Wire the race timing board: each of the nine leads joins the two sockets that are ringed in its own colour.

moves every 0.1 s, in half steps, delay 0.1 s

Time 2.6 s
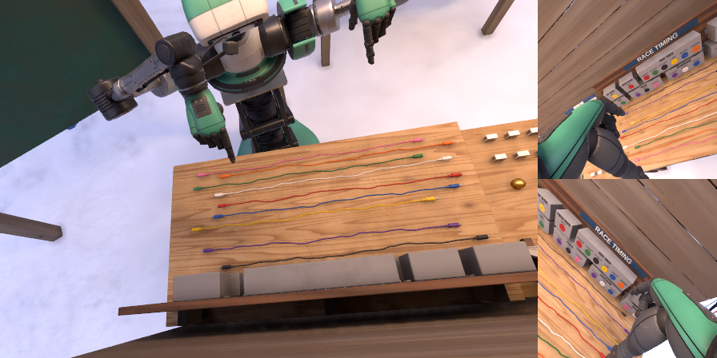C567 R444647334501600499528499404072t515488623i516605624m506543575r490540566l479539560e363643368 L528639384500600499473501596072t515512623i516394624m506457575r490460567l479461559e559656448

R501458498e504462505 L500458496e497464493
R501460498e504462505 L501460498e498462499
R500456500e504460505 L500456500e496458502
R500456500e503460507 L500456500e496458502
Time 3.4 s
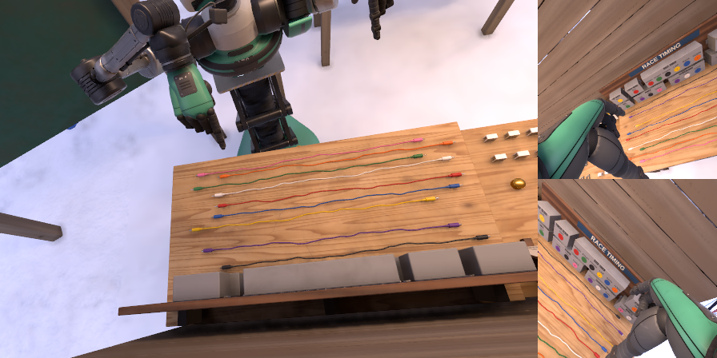C567 R444629333500600500528500404072t515488623i516605624m506543575r490540566l479539560e365627370 L529621383500600499473501596072t515512623i516394624m506457575r490460567l479461559e557639446

R501478498e500474500 L501478498502500501500e502472508
R501490498500500500500e502488497 L501490498
hold
R499504497
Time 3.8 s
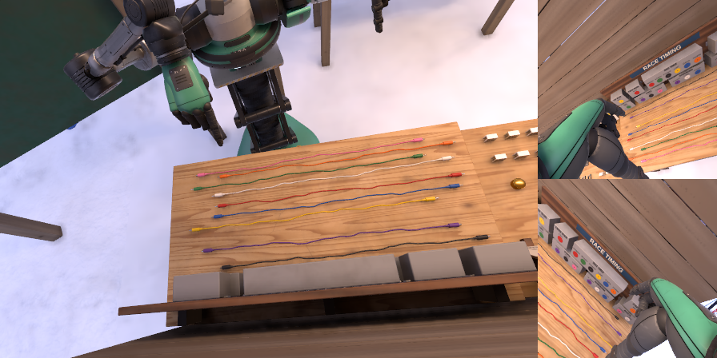C567 R445626333500600500528500404072t515488623i516605624m506543575r490540566l479539560e365622370 L529618383500600500472500596072t515512623i516394624m506457575r490460567l479461559e557633447

hold
hold
B501501499
L498498503 B505506495
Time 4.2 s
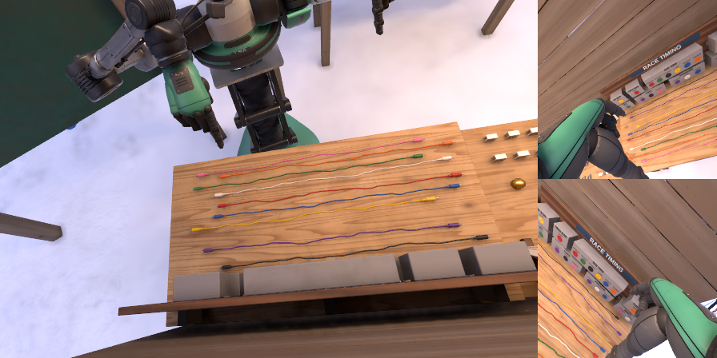C567 R445626332500600500528500404072t515488623i516605624m506543575r490540566l479539560e365623370 L529618382500600500473500596072t515512623i516394624m506457575r490460567l479461559e557633447

B512516488
B522528479
B530538471
B536545465
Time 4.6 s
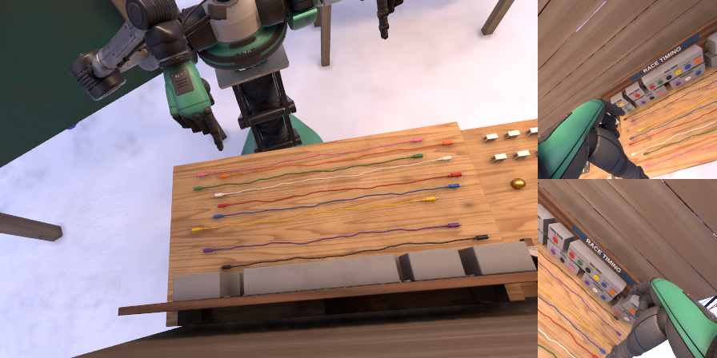C567 R446626329501600500524499403072t515488623i516605624m506543575r490540566l479539560e369623370 L533617376500600500477500597072t515512623i516394624m506457575r490460567l479461559e564633441

B538547463
B538546464
B534541467
R491498504500500500500 B528534473
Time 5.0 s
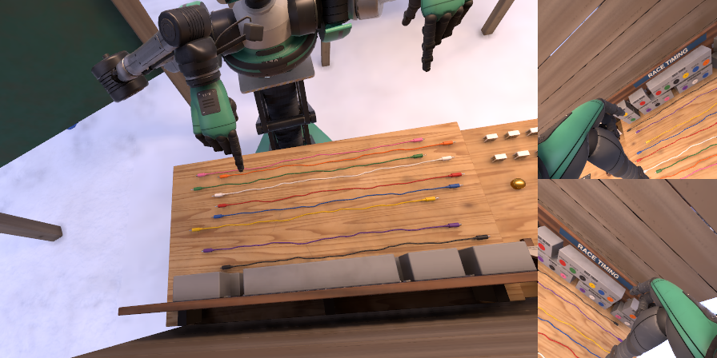C567 R459626317500600500514500401072t515488623i516605624m506543575r490540566l479539560e383623367 L549618354499600500487500599072t515512623i516394624m506457575r490460567l479461559e584633417

B519524481
B510512490
hold
hold
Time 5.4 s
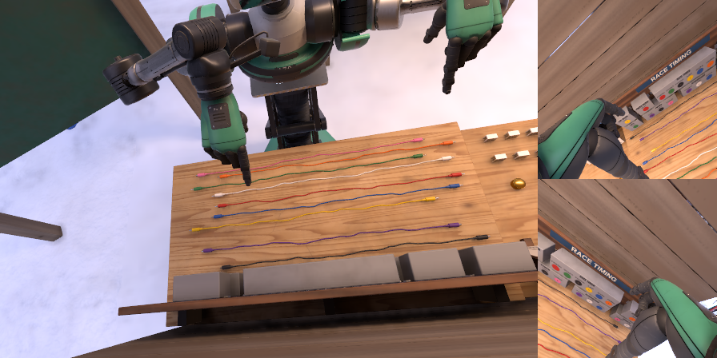C567 R463627311499600500509500400072t515488623i516605624m506543575r490540566l479539560e391623364 L555618344499600501492499600072t515512623i515394624m506457575r490460567l479461559e594633403

hold
hold
hold
hold
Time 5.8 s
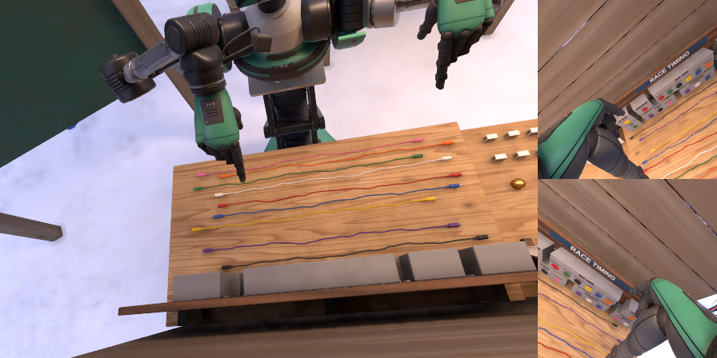C567 R460626313500600500509500400072t515488623i516605624m506543575r490540566l479539560e390623364 L552617345500600500492500600072t515512623i516394624m506457575r490460567l479461559e593633403

hold
hold
hold
R502500501
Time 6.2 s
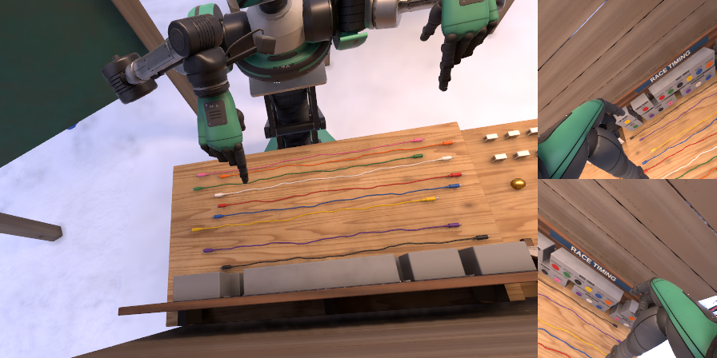C567 R461626312500600500509500400072t515488623i516605624m506543575r490540566l479539560e391623364 L553618345500600500491500600072t515512623i516394624m506457575r490460567l479461559e594633403

R510506499502498497500
R520514498503496490500
R529520499505496484500
R538526502509494477500
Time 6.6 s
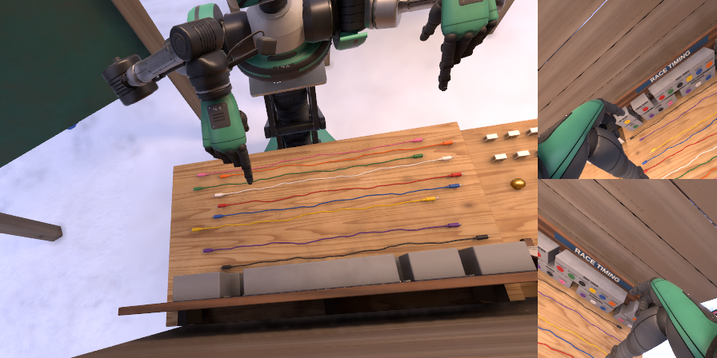C567 R464628312504600502511501401072t515488623i516605624m506543575r490540566l479539560e391624364 L553618345500600500491500600072t515512623i516394624m506457575r490460567l479461559e593633403

R551534505513494470500
R560538508515492463500
R570540512518492457500
R576538517524494452500
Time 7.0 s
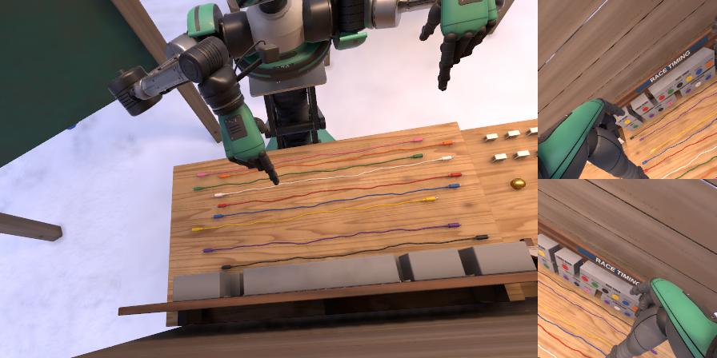C567 R476635313526596511516507402072t515488623i516605624m506543575r490540566l479539560e390630361 L553618345500600500491500600072t515512623i515394624m506457575r490460567l479461559e593633403

R580534527533496445500
R580526534540498437500e491560488
R578518537546500434500
R572506539554502430500
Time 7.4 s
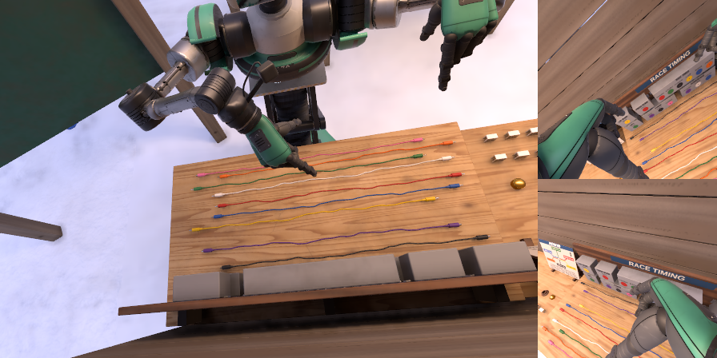C567 R493640320560573533525523406072t515488623i516605624m506543575r490540566l479539560e390641357 L553618345500600500492500600072t515512623i516394624m506457575r490460567l479461559e593633403

R562492537561504425500
R547480530569508423500
R530468520579510422500
R511462504587512421500
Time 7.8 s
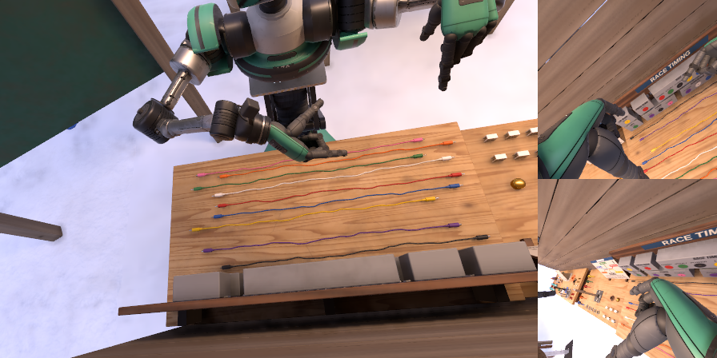C567 R505637327584524550537543417072t515488623i516605624m506543575r490540566l479539560e388658356 L553618345500600500492500600072t515512623i515394624m506457575r490460567l479461559e593633403

R489460487594514421500
R466466468599514420500
R445482451605514421500
R429506436609512423500
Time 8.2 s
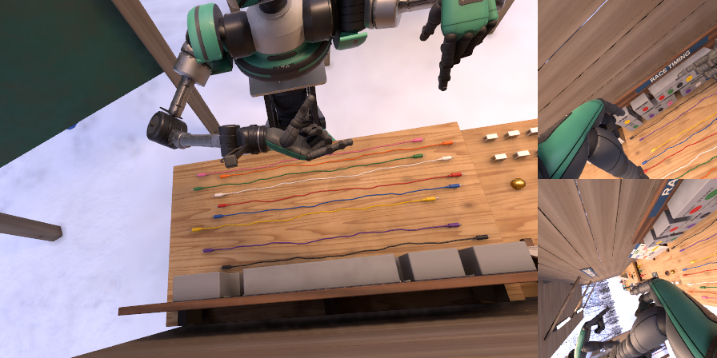C567 R502626322576440525564560453072t515488623i516605624m506543575r490540566l479539560e385676361 L553618345500600500492500600072t515512623i515394624m506457575r490460567l479461559e593633403

R416532429611512424500
R407558426612514422500
R400586426611516424500
R396612433608516425500e490576575
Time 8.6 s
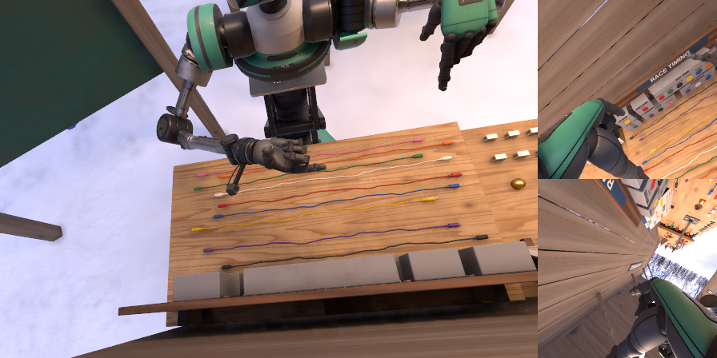C567 R486630307539414467588545485072t515488623i515605624m506543575r490540566l479539560e381693372 L553618345500600500492500600072t515512623i516394624m506457575r490460567l479461559e593633403

R395636446605520425500e488566579
R395654465602524426500e487556583
R390662481594532428500e487546583
R379656493582546437500e491538578
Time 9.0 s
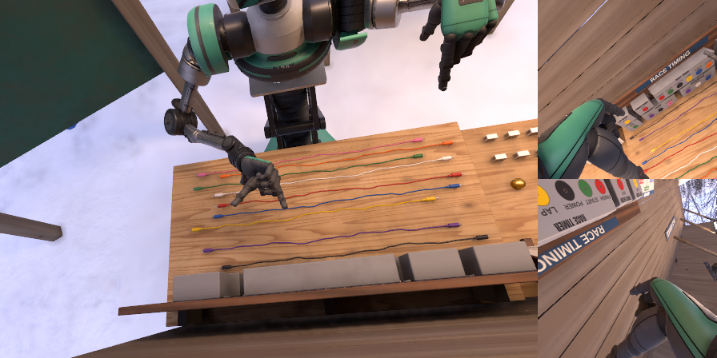C567 R459663293488462408599496489072t515488623i515605624m506543575r490540566l479539560e378706387 L553618345500600500492500600072t515512623i516394624m506457575r490460567l479461559e593633403

R368642503567556449500e494530569
R366628518557560459500e497524563
R371618533549562464500e497520559
R378610548545562468500e500516554
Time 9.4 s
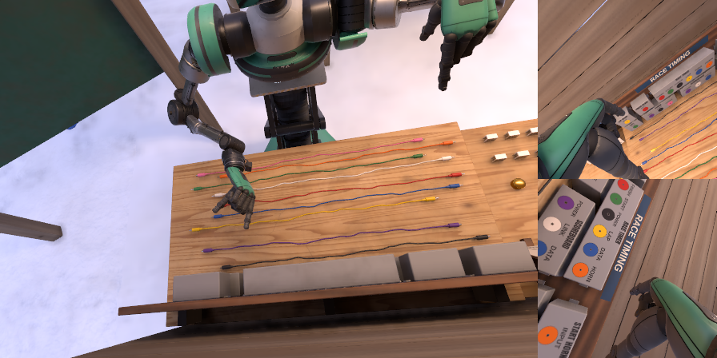C567 R431694295449516415582478447072t515488623i515606624m506543575r490540566l479539560e376712403 L553618345500600500492500600072t515512623i516394624m506457575r490460567l479461559e593633403

R389602562540560472500e500512551
R400590571535558477500e499510548
R412578573530554481500e500506542
R424566573525550485500e501504538 L500500500
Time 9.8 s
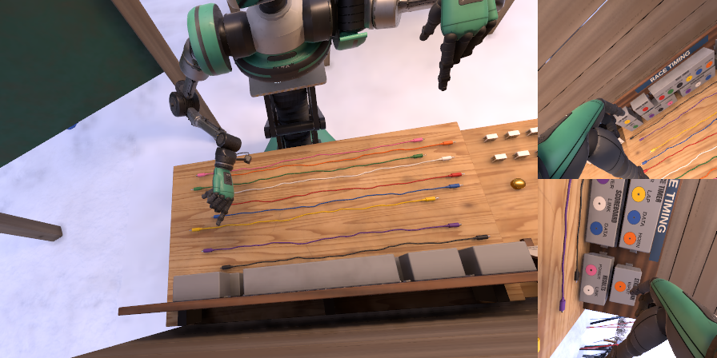C567 R408716309428547449549483415072t515488623i515606624m506543575r490540566l479539560e375714414 L553618345500600500492500600072t515512623i516394624m506457575r490460567l479461559e593633403

R434556572522544487500e502502536
R446546568520540491500e500502531
R455536559516534493500e503502523
R466526549512528496500e501502517
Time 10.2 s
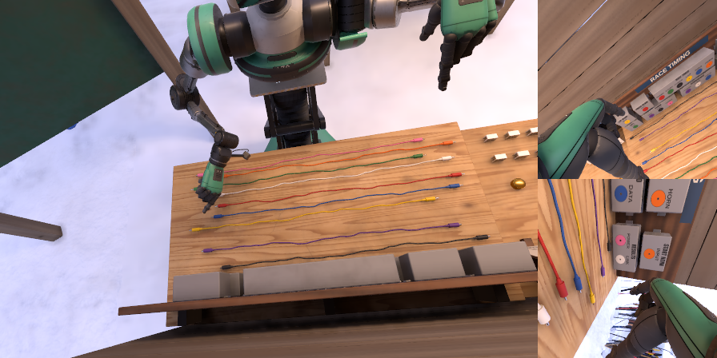C567 R395728325422559480521494402072t515488623i515606624m506543575r490540566l479539560e375714422 L553618345500600500492500600072t515512623i516394624m506457575r490460567l479461559e594633403

R475518538509522496500e502502513
R483510525505514499500
R490506513504508500500
R497502505
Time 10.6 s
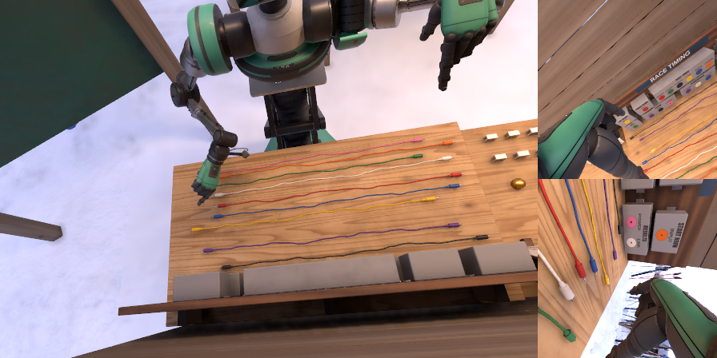C567 R391732332422562493508499400072t515488623i515606624m506543575r490540566l479539560e375714425 L553618345500600500492500600072t515512623i516394624m506457575r490460567l479461559e593633403

hold
hold
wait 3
L499502497
L501506491
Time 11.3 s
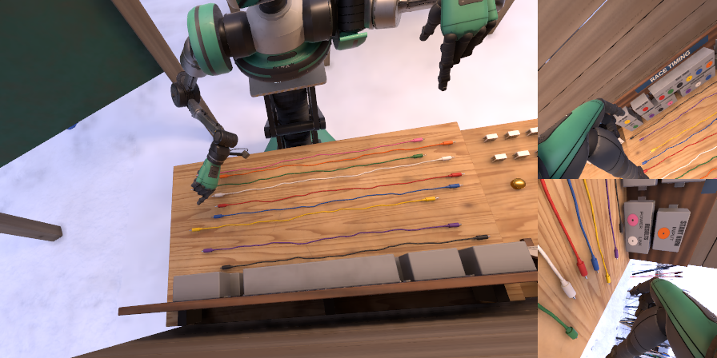C567 R390732333421561495507500400072t515488623i515606624m506543575r490540566l479539560e375715425 L553618345500600500492500600072t515512623i516394624m506457575r490460567l479461559e593633403

L500510484499500497500
L503516476498500496500e498512487
L502522469498500496500e499518483
L502530462499500495500e498522480
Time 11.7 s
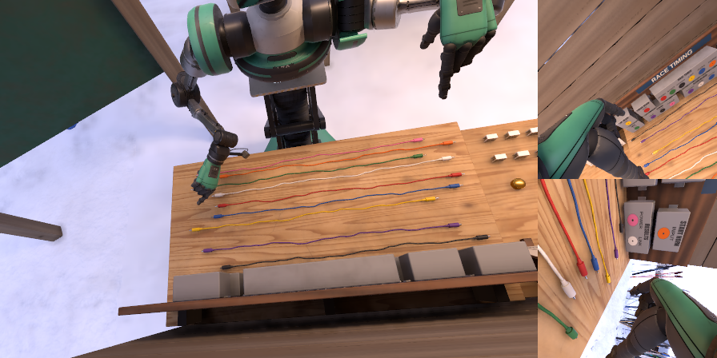C567 R390732333421561495507500400072t515488623i515606624m506543575r490540566l479539560e375715425 L553620341501600499492501600072t515512623i516394624m506457575r490460567l479461559e593634402

L503534455497502493500e498524480
L504542451497502493500e497530477
L504548446495502492500e497536477
L506556443496502491500e497544475
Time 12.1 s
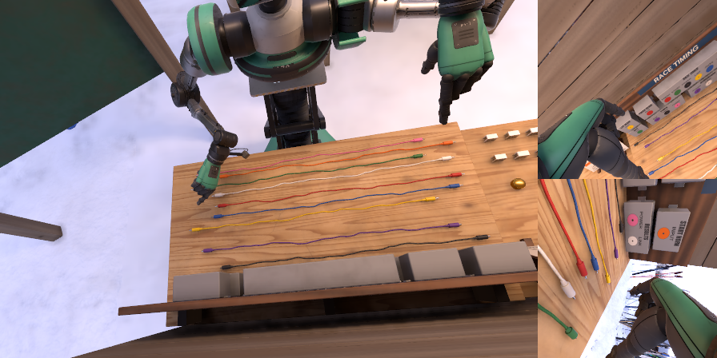C567 R390732333421561495507500400072t515488623i515606624m506543575r490540566l479539560e375715425 L554628332506600498492503600072t515512623i515394624m506457575r490460567l479461559e593640398

Re502502501 L507562441496502491500e495548476
L508566440494502490500e494552478
L512574442493500489500e493558480
L515582444496500488500e495564485
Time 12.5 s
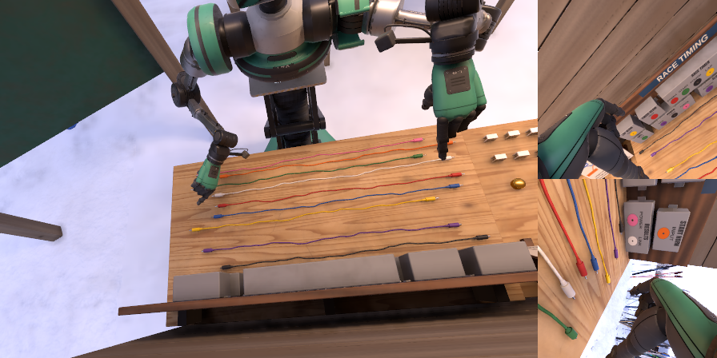C567 R390732333421561495507500400072t515488623i515606624m506543575r490540566l479539560e375715425 L556641319513599495494506600072t515512623i515394624m506457575r490460567l479461559e592649392

L516588446496502488500e493568489
L518592450495502485500e493572496
L521596457495500485500e492576502
L523600465495498485500e490578508
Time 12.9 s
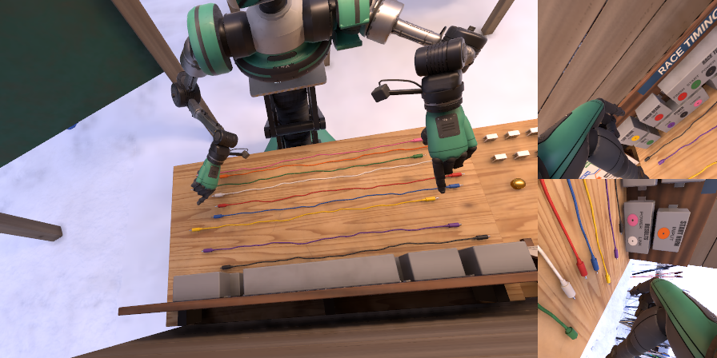C567 R390732333421561495507500400072t515488623i515606624m506543575r490540566l479539560e375715425 L560660309522597491496510599072t515512623i515394624m506457575r490460567l479461559e590663390

L526602471496498484500e489580514
L533604480497498482500e489580522
L535604488499498483500e488578528
L539604498500498481500e488574535
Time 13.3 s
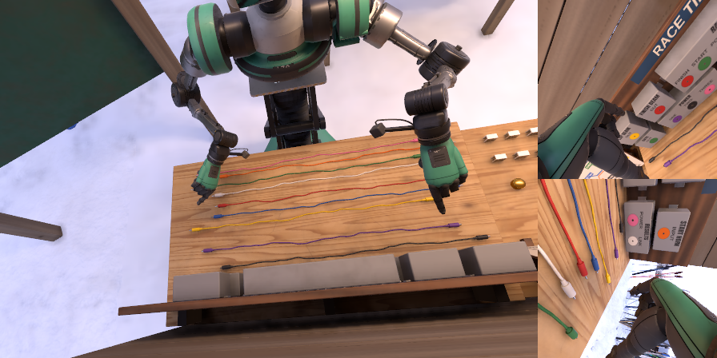C567 R390732333421562495507500400072t515488623i515606624m506543575r490540566l479539560e375715425 L567681303533594489496513599072t515512623i515394624m506457575r490460567l479461559e588679393

L541600506501496479500e487570541
L542598516502496478500e486566547
L546594525503496479500e487560553
L546590532504496477500e488554556
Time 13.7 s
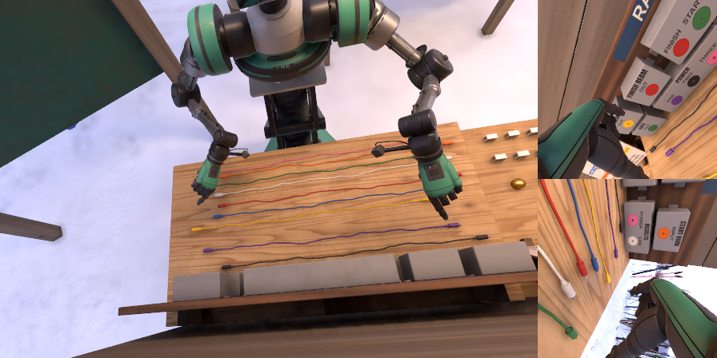C567 R390732333421561495507500400072t515488623i515606624m506543575r490540566l479539560e375715425 L576701305547588491495512599072t515512623i515394624m506457575r490460567l479461559e586694401

L546584537505494475500e487548557
L545574541507494476500e485540556
L544566543509496477500e486534555
L541560545509498477500e488530556
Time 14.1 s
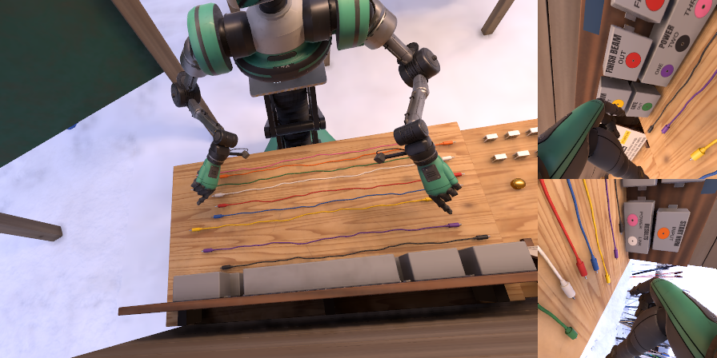C567 R390732333421561495507500400072t515488623i515606624m506543575r490540566l479539560e375715425 L586717313561579497494509599072t515512623i515394624m506457575r490460567l479461559e583704413

L538554546508498479500e490524552
L534546544507498481500e490520548
L532538540509498482500e490514543
L527530537508498484500e492510537
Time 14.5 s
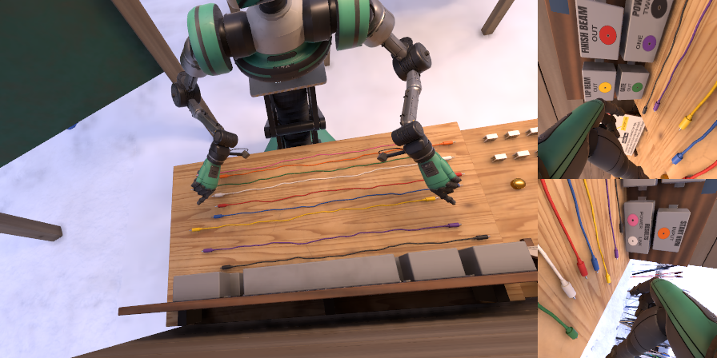C567 R390732333421561495507500400072t515488623i515606624m506543575r490540566l479539560e375715425 L594727323572570501494504600072t515512623i515394624m506457575r490460567l479461559e581709424

L523522532505498487500e493506531
L515520525505498491500e495506525
L513512517504498493500e495504516
L507506511503500495500e497502510
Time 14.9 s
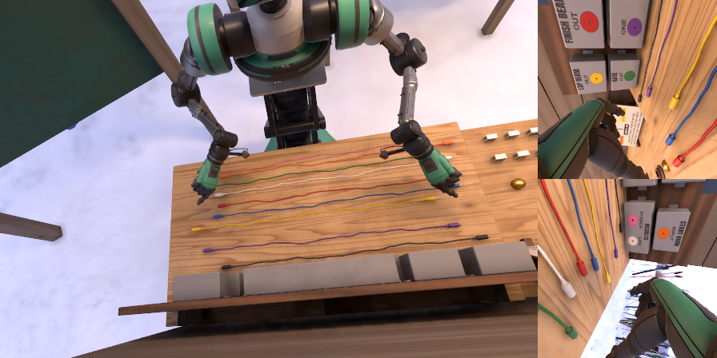C567 R390732333421561495507500400072t515488623i515606624m506543575r490540566l479539560e375715425 L599731329577563505493501600072t515512623i515394624m506457575r490460567l479461559e580711431

Le500502504
hold
L500500500
hold
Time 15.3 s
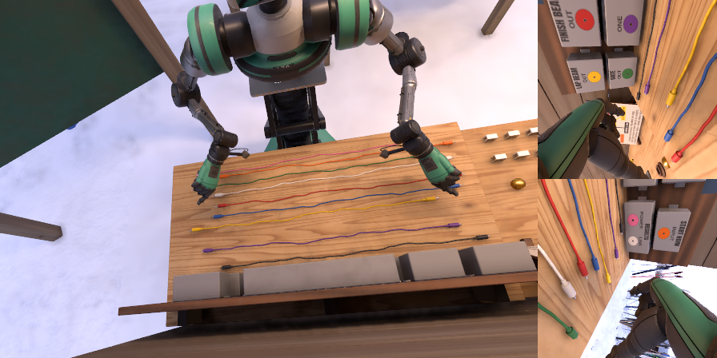C567 R390732333421561495507500400072t515488623i515606624m506543575r490540566l479539560e375715425 L600732330579562505493500600072t515512623i515394624m506457575r490460567l479461559e579711432

Rt500502500i500499500 Lt500498500i500501500
R501500491t500507502i500493502 L501500494t500493502i500507502
R502500480t500512501i500489501 L502498485t500488501i500511501
R502500469t500515501i500485501 L503498476t500485501i500515501
R504498463i500488500 L501500470i500512500
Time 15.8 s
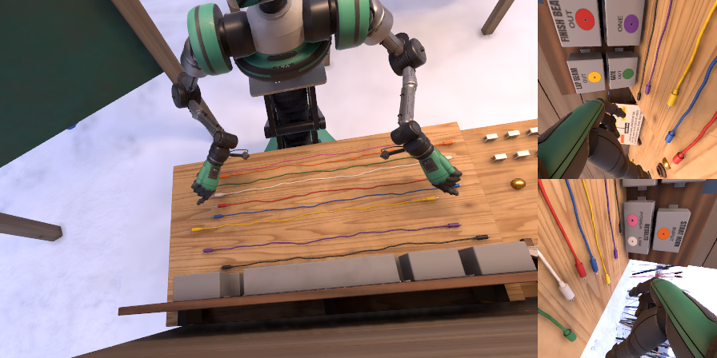C567 R391732331421561495507500400062t515494625i516599625m506543575r490540566l479539560e376716424 L600732329579562505493500600062t515506625i516401625m506457575r490460567l479461559e579711431

R503500455t500510500i500488500 L501500468t500490500i500512500
R505500449t500511500i500488500 L501498463t500489500i500512500
R504500442t500512500i500488500 L504498458t500488500i500512500
R505500438t500510500i500488500e519504449 L504500454t500490500i500512500
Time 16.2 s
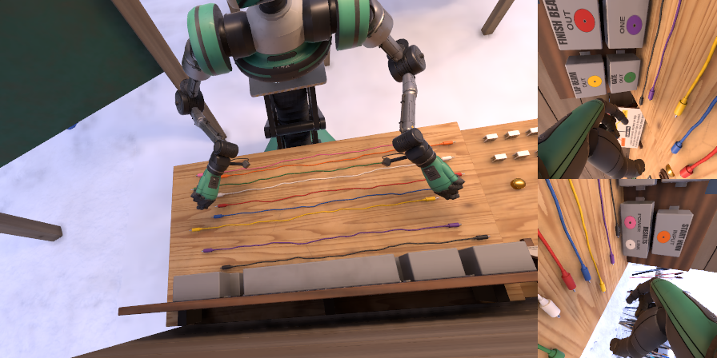C567 R391732323421561495507500400042t515507625i516584625m506543575r490540566l479539560e379718416 L600732323578562506493500600042t515493625i516416625m506457575r490460567l479461559e578712424

R506500436t500509500i500489500e520500447 L504500451t500491500i500511500
R506500436498500499500t500509500i500495500e522500448 L502500450t500491500i500505500
R505502438t500503500i500498500 L503504448498500499500t500495500i499502500
R505504438t501513497i501484496m500500498r500500498l500500498 L502508450t501492498i501511498m500500499r500500499
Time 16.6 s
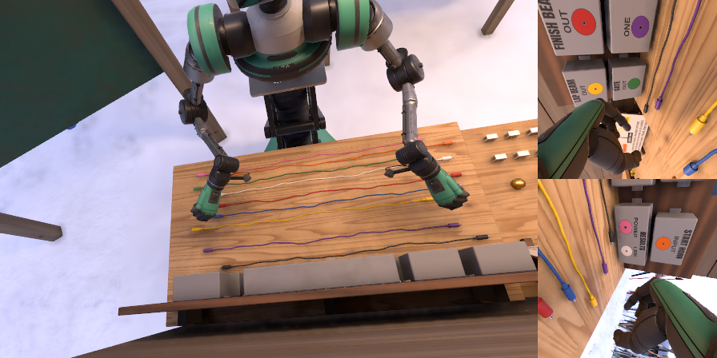C567 R392732309421562495507501400020t515521625i516569626m506543575r490540566l479539560e384718405 L601732312578562506493499600020t515479625i516431626m506457575r490460567l479461559e575712415

R505506438t500503500i499497500m501500500r500501500l500500499 L503514453t500499500i500501500
R506510439t500510498i500492498m500500499r500500499 L504520458t500495499i500505499
R504516442t499498501i499507502m500500501r500500501l500500501 L502526466t501484496i502513496m500500498r500500498l500499498
R505522445 L502528473t499499500i499500500m500500501r499500500l500499500
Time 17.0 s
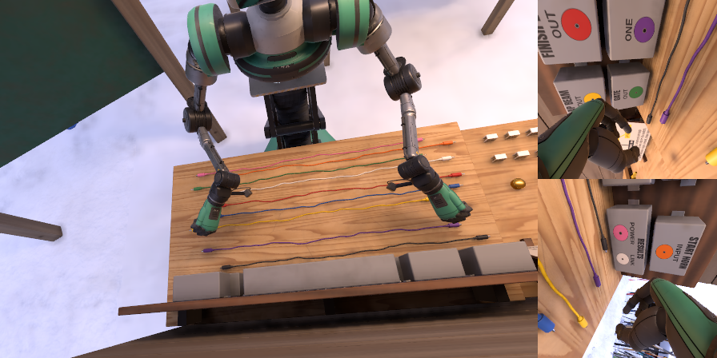C567 R393733296422562495507500400009t515529624i515562625m506543574r490540566l479539559e389718395 L602735303579562506492500600013t516474624i516435625m506457574r490460566l479461559e571712406

R504528454 L501528479t499504501i498494501r500500501l500500501
R504532463 L500528484i498490502r500500501
R500534472 L501526487
R502532478 L502522489
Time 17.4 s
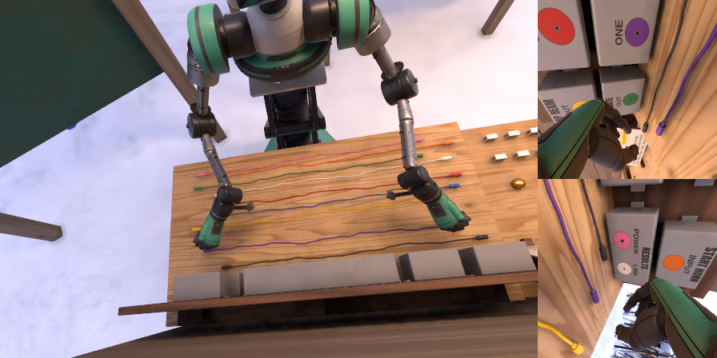C567 R394739286422562495507500400012t515528624i515567626m506543574r490540566l479539560e394717389 L602741298578562506493500600011t515472624i515435625m506457575r490460566l479461559e568712402

R501528482 L499520490
R502524485499500502500 L500518493
R501518487 L501514494
R501514491 L500510496
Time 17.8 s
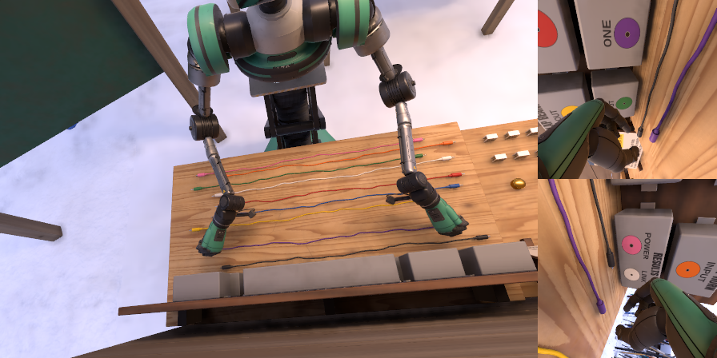C567 R395745282421562495507500400013t515527624i515567626m506543574r490540566l479539560e397717386 L602746296578562506493500600013t515473624i515434625m506457575r490460566l479461560e567712400

R500508496
hold
L500498500
hold
